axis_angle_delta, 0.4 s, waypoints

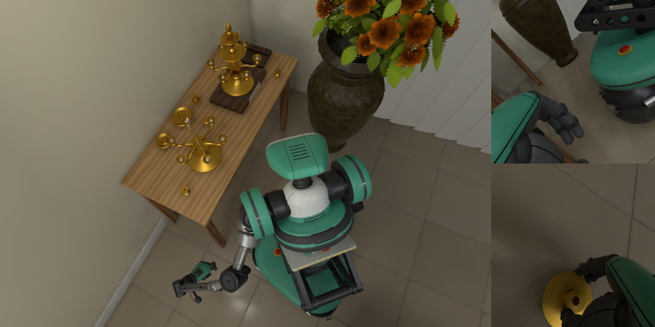R 203 -318 47, -21 25 -94, 43 -84 -32, 47, tips 17 44 123, 22 107 123, 3 105 128, -9 31 79, -18 32 71. L 89 508 367, 5 -25 -97, -48 84 -25, 24, tips 14 -27 124, 24 -66 125, 7 -66 125, -10 -40 66, -22 -40 60. Base. Camera -199 261 2022, 45 -7 -89, -33 -94 -9

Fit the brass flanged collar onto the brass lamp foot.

right position: 1.0 -2.1 9.7; rotation: -0.57 -0.80 0.16 0.1; gripper: 3.2; thumb: -0.1 1.0 -0.4; index: -0.1 -0.6 0.2; middle: 0.0 -0.6 0.1; ring: 0.0 0.0 -0.1; little: 0.1 0.0 0.0
left position: 0.0 0.0 0.0; gripper: 2.4; thumb: 0.0 0.0 0.0; index: 0.0 -0.1 0.0; ring: 0.0 0.0 0.0; little: 0.0 0.0 0.0
base: 0.0 0.0 0.0
